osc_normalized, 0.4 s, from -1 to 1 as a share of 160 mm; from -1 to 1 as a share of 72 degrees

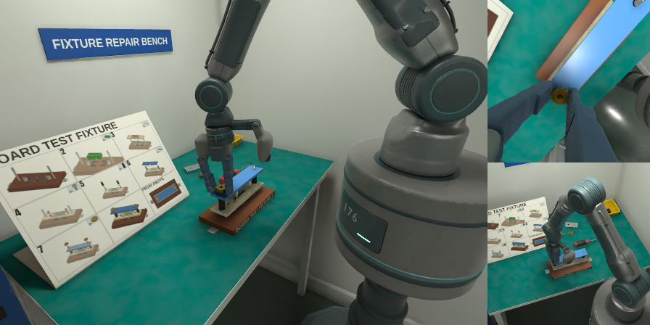R 434 -192 112, -7 3 -100, -88 47 8, 29. Base. Camera 589 408 483, -29 -86 -43, -95 32 0

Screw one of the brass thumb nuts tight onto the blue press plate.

[0.067, 0.028, -0.001, 0.007, 0.005, -0.666, 0.43, 0.000, 0.000, 0.000]
